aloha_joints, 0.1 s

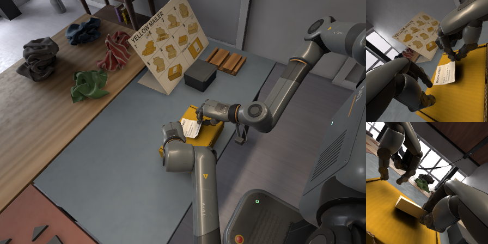R joints 37 56 -89 123 -33 -71 106, 479 -64 113, 50 7 -86, 86 11 50, 0, tips 17 35 123, 23 46 123, 6 47 125, -14 43 56. L joints 12 41 -41 125 26 -54 17, 501 51 123, 16 -14 -98, -72 66 -21, 7, tips 16 -30 124, 25 -62 125, 6 -44 75, -13 -40 67. Torso joints 731. Base. Camera 230 311 794, 37 -41 -83, -83 -55 -10
[0.216, 0.717, -0.714, 2.174, 0.457, -0.938, 0.300, 0.07, 0.016, -0.030, 0.124, 0.025, -0.062, 0.125, 0.006, -0.044, 0.075, -0.013, -0.040, 0.067, 0.642, 0.979, -1.545, 2.144, -0.575, -1.240, 1.852, 0.00, 0.017, 0.035, 0.123, 0.023, 0.046, 0.123, 0.006, 0.047, 0.125, -0.014, 0.043, 0.056, 0.731, 0.000, 0.000, 0.000]

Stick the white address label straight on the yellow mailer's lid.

[0.216, 0.717, -0.714, 2.174, 0.456, -0.938, 0.300, 0.07, 0.016, -0.030, 0.124, 0.024, -0.063, 0.124, 0.006, -0.044, 0.075, -0.013, -0.040, 0.067, 0.620, 0.973, -1.559, 2.123, -0.652, -1.244, 1.886, 0.00, 0.019, 0.050, 0.118, 0.022, 0.036, 0.118, 0.006, 0.041, 0.122, -0.013, 0.043, 0.057, 0.731, 0.000, 0.000, 0.000]
